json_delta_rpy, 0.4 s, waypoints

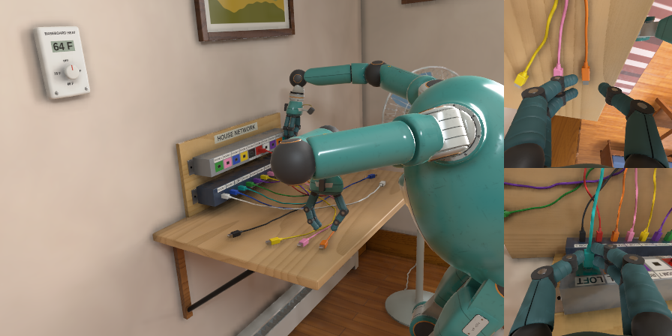R 604 -422 177, 14 12 -98, 14 98 14, 8, tips 0 -12 145, 12 12 146, -12 14 147. L 339 152 66, 4 11 -99, -99 10 -2, 30, tips 0 24 146, 12 -23 146, -12 -23 147. Base. Camera 74 1220 553, 39 -88 -27, -92 -38 -9

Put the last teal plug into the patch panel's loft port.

{"right": {"position": {"x": 15.7, "y": -3.8, "z": 0.1}, "rotation": {"roll": 0.0, "pitch": -0.3, "yaw": -0.1}, "grip": 0.00, "thumb": {"thumb_x": 0.0, "thumb_y": 16.1, "thumb_z": -7.5}, "index": {"index_x": 0.0, "index_y": -11.5, "index_z": -4.6}, "middle": {"middle_x": 0.0, "middle_y": -14.9, "middle_z": -6.0}}, "left": {"position": {"x": 0.4, "y": 0.0, "z": -0.1}, "grip": 0.23, "thumb": {"thumb_x": 0.0, "thumb_y": -0.2, "thumb_z": 0.0}, "index": {"index_x": 0.0, "index_y": -0.4, "index_z": -0.4}, "middle": {"middle_x": 0.0, "middle_y": -0.6, "middle_z": -0.3}}, "base": {"forward": -0.1, "left": 0.0, "turn_left": 0.0}}
